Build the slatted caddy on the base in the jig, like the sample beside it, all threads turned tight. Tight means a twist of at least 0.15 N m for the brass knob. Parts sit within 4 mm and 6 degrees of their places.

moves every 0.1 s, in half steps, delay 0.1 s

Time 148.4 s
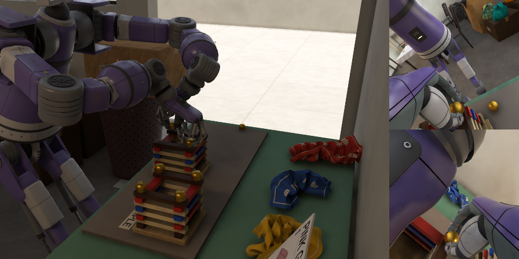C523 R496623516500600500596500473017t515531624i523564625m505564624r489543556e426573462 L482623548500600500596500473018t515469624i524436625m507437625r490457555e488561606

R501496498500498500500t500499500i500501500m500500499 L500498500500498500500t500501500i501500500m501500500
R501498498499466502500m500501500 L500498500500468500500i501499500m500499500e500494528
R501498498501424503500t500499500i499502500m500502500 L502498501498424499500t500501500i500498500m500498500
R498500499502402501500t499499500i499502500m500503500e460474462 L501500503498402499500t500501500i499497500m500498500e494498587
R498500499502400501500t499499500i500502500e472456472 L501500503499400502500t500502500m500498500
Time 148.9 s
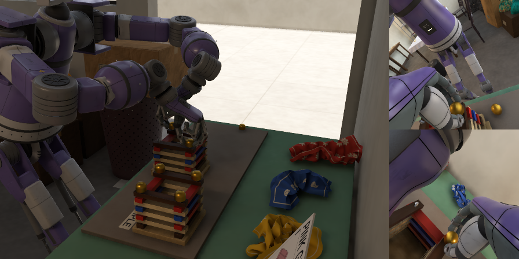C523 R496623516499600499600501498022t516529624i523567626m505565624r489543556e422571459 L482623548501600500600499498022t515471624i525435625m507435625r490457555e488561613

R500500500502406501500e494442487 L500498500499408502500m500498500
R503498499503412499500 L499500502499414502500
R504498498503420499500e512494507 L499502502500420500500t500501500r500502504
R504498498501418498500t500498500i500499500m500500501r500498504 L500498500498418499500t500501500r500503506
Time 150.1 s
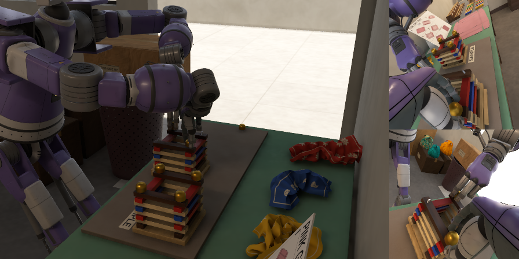C523 R496623516500600501473499596026t515526624i523568626m506568625r490541563e437568473 L481623549499600501474499597027t515474624i524432625m507432625r490460566e479559645

R503500499498396499500r500500502 L503498499498394499500m499500500
R500500500497412501500r500500502 L501498498498408499500
R500498500497452501500r500500502 L501500498499450497500
Rm500501500
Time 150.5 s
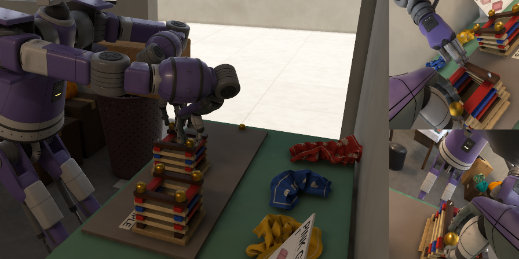C523 R496623516500600501418499557026t515526624i523568626m506568625r490541564e448567494 L482623549499600500418500558027t515474624i524432625m506432625r490459566e482570637

L498500499
hold
Rt500505500i500494500m500495500 Lt500496500i500504500m500505500
R502504501m500495500 L500502500
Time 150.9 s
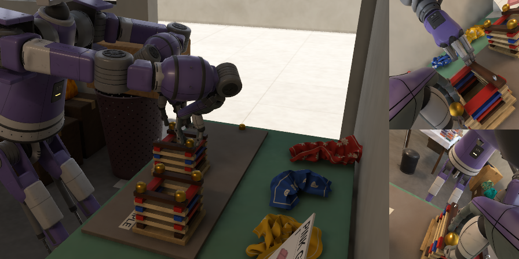C523 R496623516500600500415500552027t515526624i523568626m506568625r490541565e449566497 L482623549500600500415501552027t515474624i524432625m506432625r490459566e482571635

Ri500494500 L500504500502500501500i500505500m500505500
Rt500500499i500497499m500499500 Lt500501500i499500500m500501499
R501502498500520500500t501509497i499493498m500496498r500500499 L500502500500520500500t501492498i499504499m500505498r500500499
R501504498498564499500t502519494i498489496m500491496r500500497e472504425 L499502502500564500500t502482494i498509497m500509496r500500497
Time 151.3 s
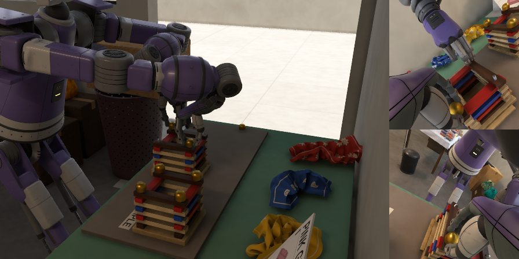C523 R496623516500600500416500553021t515529624i524564626m506566626r490541565e449567495 L482623549500600500416500554022t515472624i524435626m506435625r490459566e482571636

R499502497498594499500t503526491i498485495m499487495 L499502502502592501500t503475491i498513496m500513495
R499500497501596498500m499487495r500500497 L499502502501596503500t502477492r500500497e483460548
R499500497503590499500r500500497e440508406 L502500501499590502500i498514496m500513495r500500497
R499500497503588499500t503523491 L502500501499586502500t501478492
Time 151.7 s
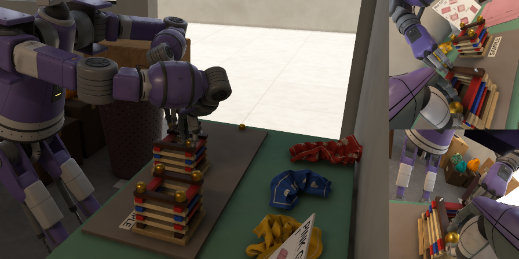C523 R496623516500600499455501590017t515532624i525563626m506564625r490541562e441568479 L482623549500600501456499590018t516468623i523436625m506436625r490459563e479565645

R501500498503584499500r500500497 L502500501499580502500r500500497
R501500498500582500500e444492438 L502500501499580502500
R501500498500586500500r500501497 L502500501500586500500t501477491r500499497e518494466
R501502498501590498500 L500500500500588500500
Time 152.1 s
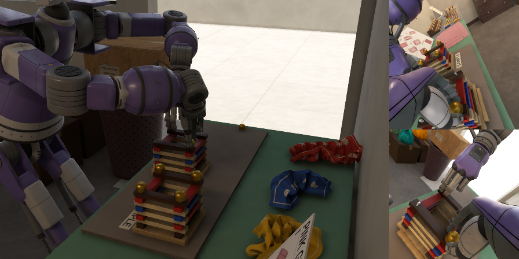C523 R496623516499600499516501599017t515532624i525563626m506564625r490541559e429568463 L482623549500600501516499599018t516469624i524436625m507436625r490459559e480561644

R499500497501590498500 L501500498500588500500
R499500497501582498500i496485495r500501499 L501500498500582500500i498513495r500499498
R500502500500578500500e484488488 L501500498500578500500e520506435
R500502500500580500500e489528496 L501500498500582500500
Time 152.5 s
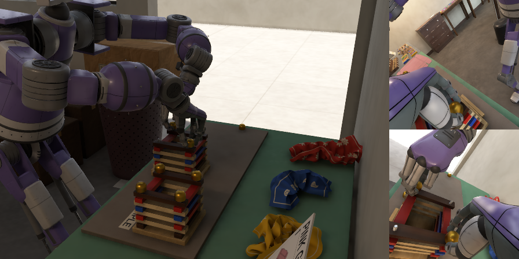C523 R496623516499600499571501570017t515532624i525563626m506564625r490542557e421562456 L482623549500600500572500570018t515469624i523436625m507436625r490458557e484563633

R500502500500586500500e497556505 L501500498501586498500
R501500498501598498500 L499500497501594498500
R501500498499606497500 L499500497501602498500e509496407
R501500498498590499500 L499498497500588500500
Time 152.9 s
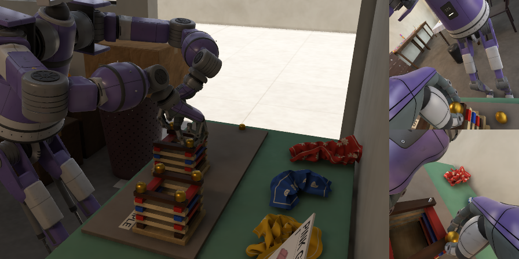C523 R496623517499600501599501514017t515531624i524563626m505564625r490542556e421570457 L482623549500600499599500514018t515469624i523437625m507436625r490458556e488564617

R501498498498548499500 L500498500501548498500
L500500500501514498500
R501500498500502500500
hold
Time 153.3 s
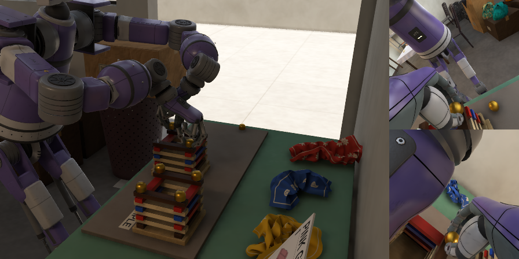C523 R496623516500600500596500473017t515531624i524563626m505563625r490542556e426572462 L482623548500600499596500473018t515469624i523437625m507436625r490458556e488563607

hold
R501498498t501514496i499492498m500494498 L500498500t501486496i499507498m499507497
R501498498500492500500t500501500i500499500m500499500 L500498500500492500500t500499500i500501500m500501500
R499498497499454502500t500499500i500501500m500501500 L500498500500454500500t500501500i500499500m500499500
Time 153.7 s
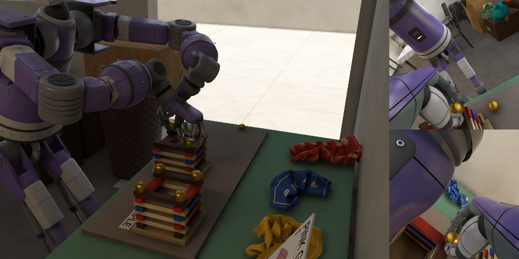C523 R496623516500600500596500473018t516530624i524563626m505563625r490542556e426573462 L482623548500600500596500473018t515470624i524436625m506436625r490458556e488563607

R498500499499412502500t500499500i500502500m500502500 L501498503500414500500t500501500i500498500m501498500e497500575
R498500499502398501500t499499500i499502500m500502500 L501498503500400500500t500501500i500498500
R497500501502402501500t499498500i499502500m500503500e479454476 L500500500500406500500t500502500i500498500m500499500
R500498500503408499500i499501499m500503499e499440490 L500500500500412500500
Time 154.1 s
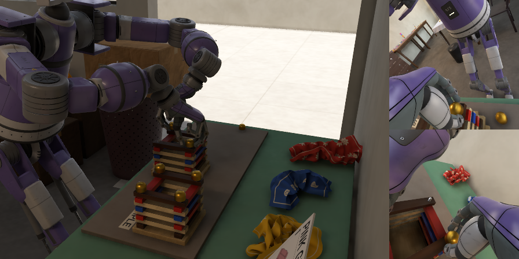C523 R495623516499600499595501531023t516528624i524567626m505566625r490542556e420570456 L482623549501600500595499531023t515472624i524434625m507433625r490458556e487564620

R504496498503416499500m500502499 L501500503499416502500i499500500
R504496498503420499500i500500499m500501500 L499500502497418501500i500501500e480486569
R503498499503416499500m500499501 L499500502498418499500r500501502
R503498499501414498500m500498500 L501500503500416500500
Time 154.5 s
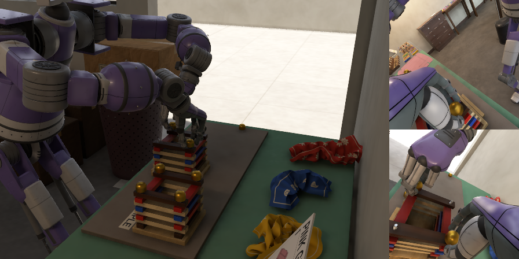C523 R496623516499600499559501580026t515527624i523568625m505569625r490542556e421564456 L482623549501600500559499581025t515473624i523433625m507433626r490458556e484562635

R502498501501412498500 L499500502500414500500
R502500501500418500500e549510550 L497500501500420500500
R502500501500422500500 L498500499499424502500i499500499m500500499e488504523
R502500501500420500500i500501500r500499502 L498500499499418502500e488544516
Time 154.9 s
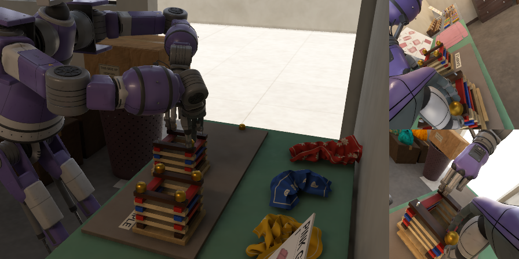C523 R496623516500600500501500600025t515527624i523568625m505567625r490542556e430569465 L482623549500600501502499600026t515473624i524433625m507432626r490459558e480558644

R500502500500414500500m500501500r500499503 L500502500500412500500e491574504
R501500498498406499500t500499500i501500500m501501500r500499505 L503500499499404497500e500574481
R503500499497398501500r500499506 L503500499499396497500
R502498501497402501500r500499505 L501498498498400499500i500501501
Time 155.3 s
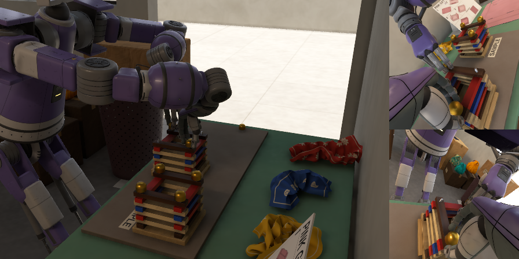C523 R496623516500600501439499579027t515526624i524569625m506567625r490541560e442568481 L482623549500600501440499580026t515473624i523433625m507432625r490459558e478570645

R500498500497440501500r500499504 L501498498498440499500
R501500498 L500500500501476498500i500501500
R502500497497496498500 L500500500
Rr500500501
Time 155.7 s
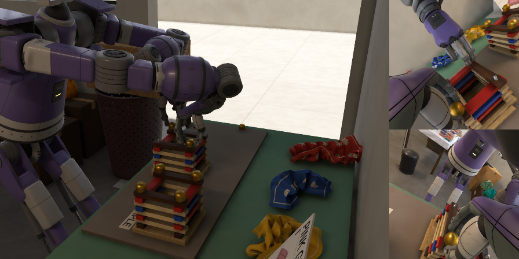C523 R496623516499600501415499552027t515526624i524568625m506568625r490540565e449566497 L482623549500600500415500552026t515473624i523433625m507432625r490459558e481576636

R500500500
hold
hold
R501502498t500503500i500498500m500498500 L500502500t500498500i501502500m500502500r500501508
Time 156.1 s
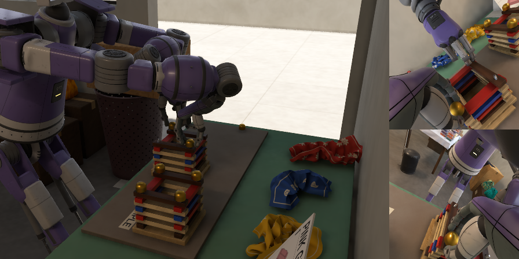C523 R496623516500600500415500552027t515526624i524568625m506568625r490540566e449566497 L482623549500600500415500552026t515473624i523433625m507432625r490459558e481576635

R501504498t500504500i500492500m500496500 Lt500496500i501503500m500504500
Rt500504500i500496500 L500502500i500503500
R500502500500508500500t500504500m500502500 L500502500502508501500t500496500i500498500m500504500
R500502500500546500500t500499500i499499500m501500500e481500447 L500502500502546501500t500496499i499502500m500501500
